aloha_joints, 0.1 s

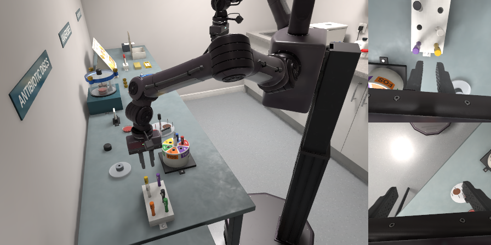R joints 147 19 -104 105 -84 53 171, 374 -38 394, 0 0 -100, 0 100 0, 110. L joints -24 119 -1 94 -61 25 61, 421 522 138, 0 0 -100, 71 71 0, 21. Torso joints 790. Base. Camera -9 1006 695, 42 -74 -53, -88 -47 -4
[-0.417, 2.079, -0.013, 1.634, -1.056, 0.431, 1.071, 0.19, 2.569, 0.338, -1.813, 1.825, -1.462, 0.930, 2.991, 1.00, 0.790, 0.000, 0.000, 0.000]

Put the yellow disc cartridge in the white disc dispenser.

[-0.527, 2.059, 0.007, 1.568, -0.987, 0.414, 1.048, 0.19, 2.569, 0.339, -1.813, 1.826, -1.463, 0.930, 2.990, 1.00, 0.790, 0.000, 0.000, 0.000]
